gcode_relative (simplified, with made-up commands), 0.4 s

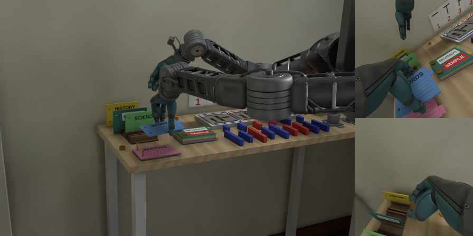R 646 -370 158, 48 26 -84, 36 -93 -8, 22, tips 15 28 124, 23 65 125, 6 65 125, -10 40 66. L 601 -150 84, 1 -7 -100, -40 91 -7, 80, tips 15 2 125, 24 -94 126, 7 -93 125, -10 -43 56. Base. Camera 578 1203 541, -1 -95 -30, -100 1 2

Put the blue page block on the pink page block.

T1 G91 G1 X16.0 Y-37.5 Z-28.5 A-9.9 B-2.3 C-0.5 S22.5
T2 G91 G1 X-2.6 Y-0.1 Z-24.7 A1.6 B1.2 C0.4 S65.3
T2 M100 (thumb) -1.5 0.3 0.7
